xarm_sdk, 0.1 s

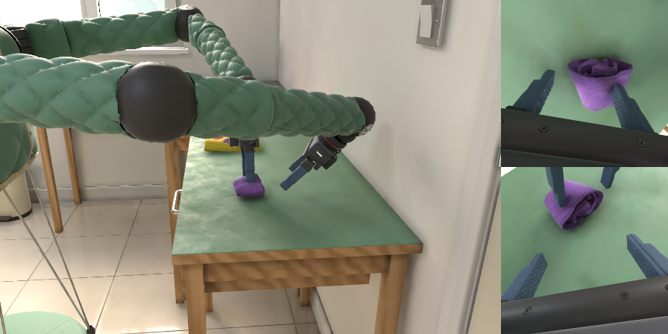R 841 -106 834, -63 22 -74, 33 94 0, 106. L 742 -54 815, 1 -28 -96, 4 -96 28, 76. Base. Camera 671 -1067 1220, 7 93 -35, 100 -8 0
right.set_servo_cartesian([841.1, -106.3, 834.5, -179.7, -42.1, 160.4])
right.set_gripper_position(820)
left.set_servo_cartesian([742.2, -53.8, 815.4, 163.7, -0.1, 2.5])
left.set_gripper_position(590)
base.move(0.0, 0.0, 0.0)

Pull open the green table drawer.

right.set_servo_cartesian([841.0, -106.5, 834.8, -179.6, -42.1, 160.4])
left.set_servo_cartesian([741.7, -50.2, 832.2, 166.7, 0.0, 2.5])
left.set_gripper_position(637)
